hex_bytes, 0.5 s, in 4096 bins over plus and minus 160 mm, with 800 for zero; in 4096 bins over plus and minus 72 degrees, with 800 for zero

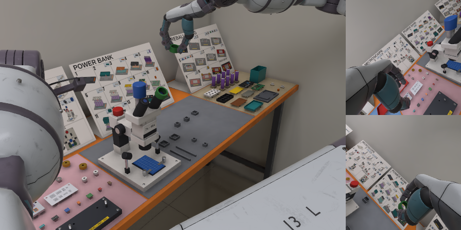R 1 266 999, -16 97 20, -86 -24 45, 24, tips 21 36 153, 30 79 154, 5 81 154. L -296 385 565, 0 100 0, 49 0 -87, 42, tips 21 -27 153, 30 -89 155, 6 -89 154. Base. Camera 608, -1 47 88, 100 2 0

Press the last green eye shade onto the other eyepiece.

E776506F37337CD744ED5800800800800800800800800800800800800800800800A5C800800800800800800800800800800800800
